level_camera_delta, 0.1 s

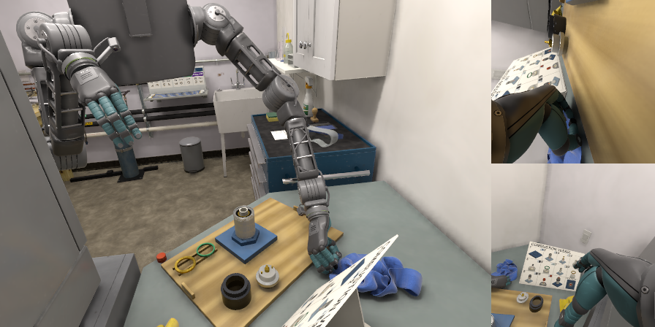R -238 157 516, 33 94 1, 43 -14 -89, 96, tips 15 -12 123, 21 106 124, 4 106 125, -13 107 122. L 200 585 540, 56 71 -43, 60 1 80, 4, tips 18 -33 106, 18 -60 108, 7 -43 74, -10 -40 66. Base. Camera 589, -3 43 90, 100 7 0

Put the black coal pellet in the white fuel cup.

Ri500500500r500500500 L500500500500500500496t500497500i501505500m500500500r500500500 B500500500
